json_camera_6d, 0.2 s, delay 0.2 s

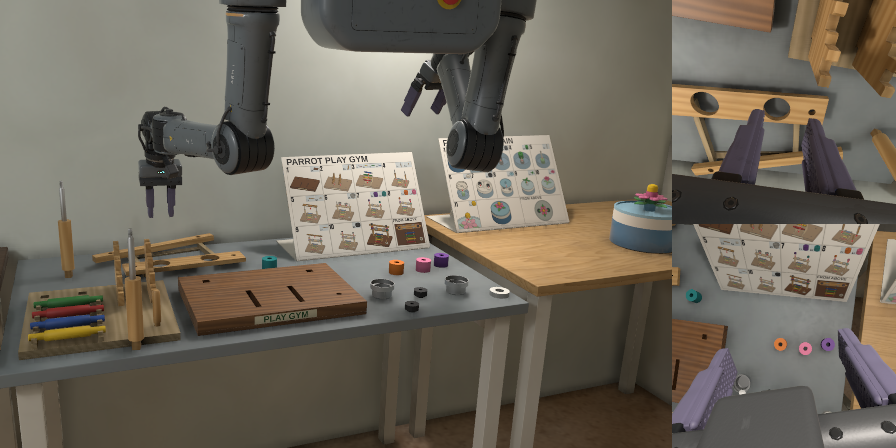R 217 -291 1691, -33 71 62, 79 -15 60, 94. L -419 -32 1605, -10 91 40, -94 5 -34, 36. Base. Camera 615, 3 -96 -28
{"right": {"position": [0.217, -0.291, 1.691], "rotation": [-0.518, -0.685, 0.513, 0.788, -0.148, 0.598], "gripper": 0.094}, "left": {"position": [-0.419, -0.032, 1.605], "rotation": [0.325, 0.413, -0.851, -0.941, 0.050, -0.335], "gripper": 0.036}, "base": [0.000, 0.000, 0.000]}

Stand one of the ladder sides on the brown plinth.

{"right": {"position": [0.216, -0.291, 1.691], "rotation": [-0.518, -0.684, 0.513, 0.788, -0.148, 0.598], "gripper": 0.094}, "left": {"position": [-0.465, 0.022, 1.538], "rotation": [0.339, 0.320, -0.884, -0.939, 0.056, -0.340], "gripper": 0.036}, "base": [0.000, 0.000, 0.000]}
